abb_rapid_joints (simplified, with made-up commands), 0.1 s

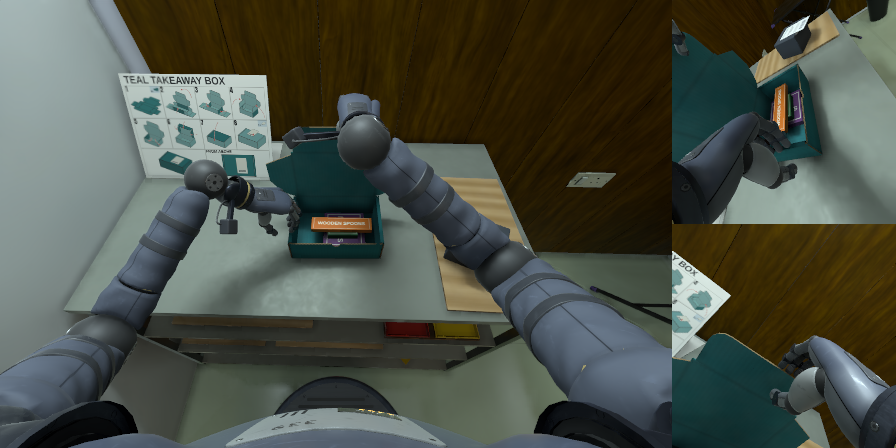R joints 49 12 -49 107 -6 -87 51, 621 -24 1082, 50 0 -87, 87 0 50, 33, tips 15 23 124, 21 71 125, 4 71 125, -12 72 122, -27 74 109. L joints 27 28 -25 100 62 -81 -38, 505 130 888, 1 -2 -100, -34 94 -3, 26, tips 15 -25 125, 21 -66 124, 4 -66 125, -12 -69 121, -27 -71 110. Torso joints 736. Base. Head 0 54. Camera 120 -1 1438, 59 0 -81, 0 -100 0
T_ROB_R: MoveAbsJ [49.3,11.9,-49.5,107.2,-6.0,-86.9,50.6], v10, fine, tool0;
T_ROB_R: g_MoveTo 33.1;
T_ROB_R: Set_thumb [15.3,22.8,124.2];
T_ROB_R: Set_index [20.9,70.9,125.0];
T_ROB_R: Set_middle [3.8,70.9,125.2];
T_ROB_R: Set_ring [-12.4,71.8,121.8];
T_ROB_R: Set_little [-27.0,74.2,109.2];
T_ROB_L: MoveAbsJ [26.9,27.6,-25.2,100.2,61.7,-81.4,-38.1], v10, fine, tool0;
T_ROB_L: g_MoveTo 25.7;
T_ROB_L: Set_thumb [14.9,-25.4,124.7];
T_ROB_L: Set_index [21.1,-65.8,124.4];
T_ROB_L: Set_middle [3.9,-66.4,124.6];
T_ROB_L: Set_ring [-12.4,-68.5,121.2];
T_ROB_L: Set_little [-27.3,-70.6,109.5];
Set_torso [735.8];
Set_base [0.0,0.0,0.0];
Set_head [0.0,54.0];

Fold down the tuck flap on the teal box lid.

T_ROB_R: MoveAbsJ [49.6,11.7,-49.4,106.6,-5.8,-86.7,50.5], v30, fine, tool0;
T_ROB_R: g_MoveTo 24.7;
T_ROB_R: Set_thumb [15.3,26.3,124.2];
T_ROB_R: Set_index [20.9,67.5,125.0];
T_ROB_R: Set_middle [3.8,65.6,125.2];
T_ROB_R: Set_ring [-12.4,65.9,121.8];
T_ROB_R: Set_little [-27.0,70.4,109.2];
T_ROB_L: MoveAbsJ [26.8,27.4,-26.0,98.9,60.9,-81.4,-38.6], v80, fine, tool0;
T_ROB_L: g_MoveTo 29.3;
T_ROB_L: Set_thumb [15.0,-25.2,124.8];
T_ROB_L: Set_index [21.1,-69.6,126.2];
T_ROB_L: Set_middle [3.9,-70.0,125.6];
T_ROB_L: Set_ring [-12.5,-68.5,121.2];
T_ROB_L: Set_little [-27.4,-70.8,109.4];
Set_torso [734.9];
